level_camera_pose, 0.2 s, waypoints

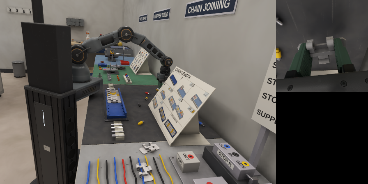R 216 380 1231, 1 100 0, 96 -1 27, 42. Base. Camera 456, 3 33 94, 100 -8 0
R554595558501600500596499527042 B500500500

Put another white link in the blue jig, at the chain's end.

R543592548500600500597500526032
